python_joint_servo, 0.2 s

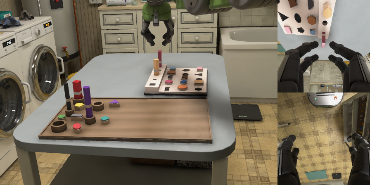R joints -29 -39 91 58 124 143 63, 388 -28 127, 0 0 -100, 0 100 0, 126, tips 18 -74 147, 18 74 147, -18 74 147, -18 -74 147. L joints 41 24 43 38 42 -100 -86, 594 576 137, 40 10 -91, -23 97 0, 24, tips 19 20 147, 18 -20 147, -18 -21 147, -18 20 147. Torso joints 787. Base. Camera -523 235 401, 87 33 -37, 34 -94 -5
right.servo_j([-0.502, -0.677, 1.591, 1.009, 2.165, 2.490, 1.097])
right.gripper.move(0.126)
right.move_thumb(0.018, -0.074, 0.147)
right.move_index(0.018, 0.074, 0.147)
right.move_middle(-0.018, 0.074, 0.147)
right.move_ring(-0.018, -0.074, 0.147)
left.servo_j([0.710, 0.416, 0.750, 0.663, 0.726, -1.740, -1.504])
left.gripper.move(0.024)
left.move_thumb(0.019, 0.020, 0.147)
left.move_index(0.018, -0.020, 0.147)
left.move_middle(-0.018, -0.021, 0.147)
left.move_ring(-0.018, 0.020, 0.147)
torso.move(0.787)
base.move(0.000, 0.000, 0.000)

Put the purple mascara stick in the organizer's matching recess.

right.servo_j([-0.503, -0.652, 1.538, 1.048, 2.149, 2.511, 1.081])
left.servo_j([0.755, 0.185, 0.924, 0.833, 0.770, -1.925, -1.315])
left.move_thumb(0.019, 0.020, 0.146)
left.move_index(0.018, -0.021, 0.146)
left.move_middle(-0.018, -0.021, 0.146)
torso.move(0.790)
